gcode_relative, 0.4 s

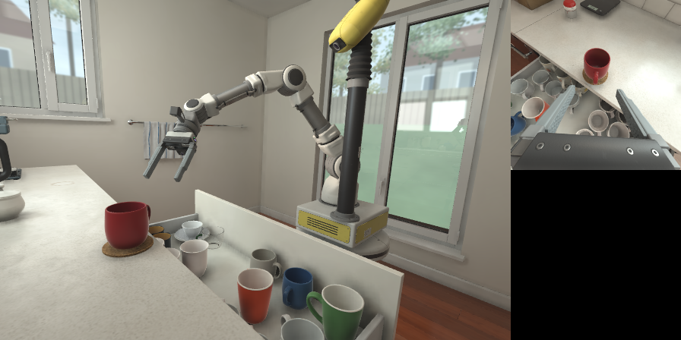R 183 614 347, -38 60 -70, 85 53 0, 80. Camera -438 860 476, 73 -67 -17, -67 -74 3

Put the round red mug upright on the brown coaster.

G91 G1 X2.4 Y-4.3 Z8.0
